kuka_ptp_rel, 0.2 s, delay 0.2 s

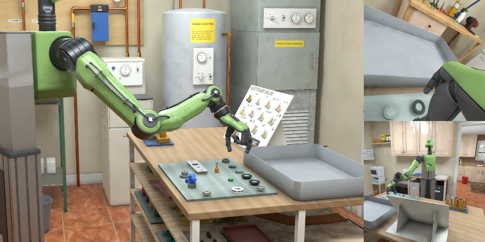R joints 28 32 82 -89 52, 567 -474 931, 1 0 -100, 47 -88 0, 33, tips 14 13 124, 15 80 125, 6 43 74, -10 40 66. Torso joints 743. Base. Camera -851 -1831 1401, 63 75 -18, 77 -64 0

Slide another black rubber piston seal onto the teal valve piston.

PTP_REL {A1 0.36, A2 0.38, A3 -5.29, A4 4.27, A5 0.18}
